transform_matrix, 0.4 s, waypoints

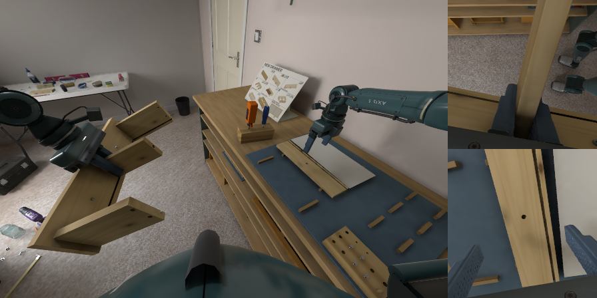R 548 -422 145, 0 1 -100, 36 -93 -1, 96. L 417 258 231, 7 -44 -90, -99 -10 -3, 14. Base. Head -5 42. Camera 113 -7 551, 74 -7 -67, -9 -100 0
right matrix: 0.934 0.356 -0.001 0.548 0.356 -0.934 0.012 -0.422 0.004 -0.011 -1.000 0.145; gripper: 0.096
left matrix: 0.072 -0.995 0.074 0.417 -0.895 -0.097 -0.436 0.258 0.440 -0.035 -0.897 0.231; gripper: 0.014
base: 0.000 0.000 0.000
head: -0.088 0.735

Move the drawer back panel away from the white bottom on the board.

right matrix: 0.943 0.334 -0.001 0.549 0.334 -0.943 -0.002 -0.430 -0.002 0.002 -1.000 0.041
left matrix: 0.072 -0.995 0.073 0.417 -0.895 -0.097 -0.435 0.259 0.440 -0.034 -0.897 0.233; gripper: 0.000
head: -0.090 0.735
